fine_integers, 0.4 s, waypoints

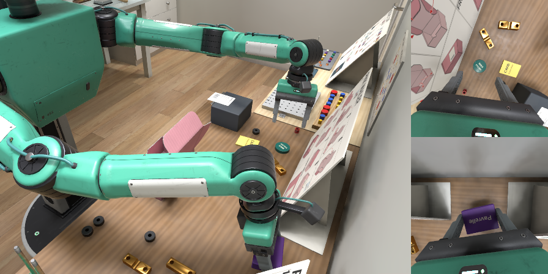R 877 -143 95, 30 5 -95, 18 -98 0, 74. L 772 292 108, 4 -15 -99, -97 -23 0, 78. Base. Camera 908 -480 632, -38 68 -63, 86 50 2
87658,-14260,9513,-30673,-2747,-4722,7424,77237,29191,10809,23787,-18919,1880,7779,0,0,0

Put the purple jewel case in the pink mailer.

78356,-16762,9799,-30697,-2527,-4698,6473,77219,29153,10835,23783,-18913,1865,7779,16,-3,0
